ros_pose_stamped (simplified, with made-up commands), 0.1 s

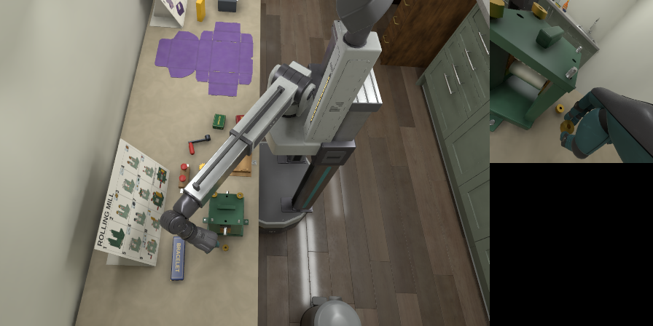R 388 597 82, 1 4 -100, -97 24 0, 18, tips 15 30 122, 23 63 123, 6 64 123, -8 28 65, -17 31 57. Base. Camera 337 926 1370, -7 -47 -88, -100 3 6
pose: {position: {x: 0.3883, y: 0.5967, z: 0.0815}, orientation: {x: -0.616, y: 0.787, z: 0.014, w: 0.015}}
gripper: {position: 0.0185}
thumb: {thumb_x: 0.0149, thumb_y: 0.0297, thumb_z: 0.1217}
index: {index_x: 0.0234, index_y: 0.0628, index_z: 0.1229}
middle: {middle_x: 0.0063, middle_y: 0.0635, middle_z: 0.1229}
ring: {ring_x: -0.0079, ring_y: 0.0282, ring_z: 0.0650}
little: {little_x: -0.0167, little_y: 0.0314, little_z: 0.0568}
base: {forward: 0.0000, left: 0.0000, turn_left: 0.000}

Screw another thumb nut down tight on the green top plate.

pose: {position: {x: 0.3778, y: 0.6128, z: 0.1088}, orientation: {x: -0.548, y: 0.836, z: 0.027, w: 0.028}}
gripper: {position: 0.0032}
thumb: {thumb_x: 0.0159, thumb_y: 0.0422, thumb_z: 0.1182}
index: {index_x: 0.0226, index_y: 0.0576, index_z: 0.1219}
middle: {middle_x: 0.0063, middle_y: 0.0575, middle_z: 0.1209}
ring: {ring_x: -0.0080, ring_y: 0.0283, ring_z: 0.0640}
little: {little_x: -0.0163, little_y: 0.0314, little_z: 0.0574}
